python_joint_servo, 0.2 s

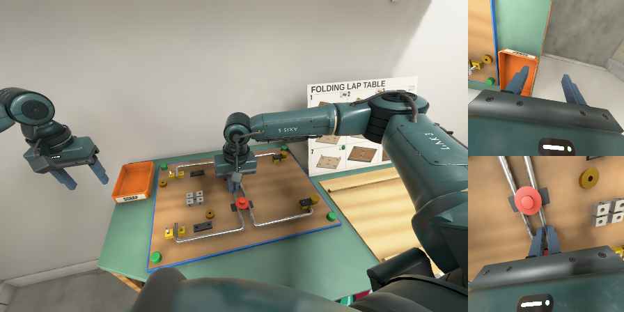R joints 88 40 -100 104 -93 77 -109, 441 -138 31, 0 6 -100, 10 99 6, 8. L joints 100 42 -103 86 98 -84 37, 522 232 109, 0 -1 -100, 9 100 -1, 66. Torso joints 331. Base. Head -19 41. Camera 109 -27 467, 71 -24 -66, -32 -95 0
right.servo_j([1.535, 0.691, -1.740, 1.824, -1.616, 1.336, -1.905])
right.gripper.move(0.008)
left.servo_j([1.742, 0.738, -1.790, 1.505, 1.716, -1.472, 0.651])
left.gripper.move(0.066)
torso.move(0.331)
base.move(0.000, 0.000, 0.000)
head.move(-0.330, 0.720)

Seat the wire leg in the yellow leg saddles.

right.servo_j([1.541, 0.681, -1.745, 1.818, -1.618, 1.355, -1.899])
right.gripper.move(0.023)
